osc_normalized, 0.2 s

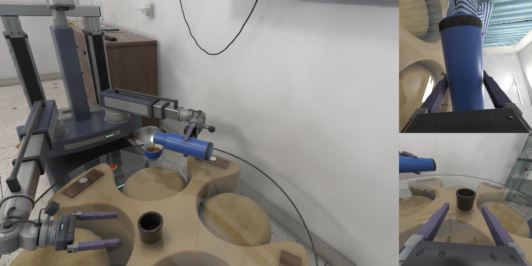R 793 -143 523, 34 91 -25, 94 -35 -1, 80. L 624 236 560, 60 -79 -9, 7 -6 100, 72. Camera 1248 -248 1097, -65 57 -51, 63 77 6

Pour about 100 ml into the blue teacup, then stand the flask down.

[0.000, 0.000, 0.000, 0.000, 0.000, 0.000, -1.00, 0.001, 0.008, -0.001, -0.102, 0.142, 0.016, -0.60]
